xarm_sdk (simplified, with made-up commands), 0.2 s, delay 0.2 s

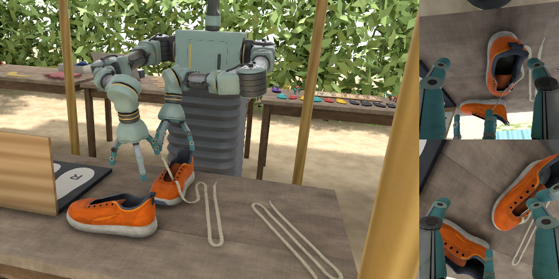R 570 -99 122, -22 5 -98, -7 100 7, 142, tips 0 -82 146, 69 40 147, -71 40 147. L 403 -55 125, 24 1 -97, -41 91 -9, 142, tips 0 82 147, 71 -41 147, -70 -40 147. Base. Camera 1478 313 535, -93 -19 -32, -22 97 5
right.set_servo_cartesian([570.0, -99.0, 121.9, 176.2, -12.2, -175.2])
right.set_gripper_position(850)
right.move_thumb(0.0, -82.5, 146.4)
right.move_index(69.2, 40.4, 147.2)
right.move_middle(-70.7, 40.5, 146.8)
left.set_servo_cartesian([402.6, -55.3, 125.3, -174.4, 12.9, -154.4])
left.set_gripper_position(850)
left.move_thumb(0.0, 81.9, 147.0)
left.move_index(71.5, -41.3, 146.7)
left.move_middle(-70.0, -40.1, 147.2)
base.move(0.0, 0.0, 0.0)

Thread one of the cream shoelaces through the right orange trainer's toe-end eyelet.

right.set_servo_cartesian([544.6, -146.4, 140.7, 176.1, -12.7, -177.4])
right.move_thumb(0.0, -82.3, 146.6)
right.move_index(93.4, 48.4, 133.2)
right.move_middle(-70.9, 40.2, 146.3)
left.set_servo_cartesian([387.3, -95.5, 141.7, -174.0, 12.8, -156.9])
left.move_thumb(0.0, 82.4, 147.0)
left.move_index(71.4, -41.2, 146.7)
left.move_middle(-84.4, -49.1, 138.3)
base.move(-0.2, 0.1, 0.0)
